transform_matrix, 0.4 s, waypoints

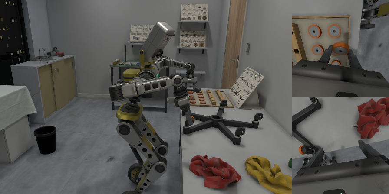R 317 -470 183, 37 0 -93, 0 -100 0, 110. L 361 320 89, 4 -15 -99, -97 23 -7, 49. Base. Camera 238 -1546 634, -13 94 -31, 99 14 0
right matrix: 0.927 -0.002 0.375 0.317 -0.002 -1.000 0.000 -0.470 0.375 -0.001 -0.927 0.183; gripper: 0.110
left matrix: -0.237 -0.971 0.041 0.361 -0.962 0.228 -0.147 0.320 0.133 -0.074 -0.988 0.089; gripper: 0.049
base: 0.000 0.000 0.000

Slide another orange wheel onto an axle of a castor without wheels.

right matrix: 0.926 0.004 0.378 0.318 0.003 -1.000 0.002 -0.469 0.378 -0.001 -0.926 0.183
left matrix: -0.124 -0.992 -0.007 0.345 -0.818 0.106 -0.566 0.196 0.562 -0.064 -0.824 0.090; gripper: 0.039
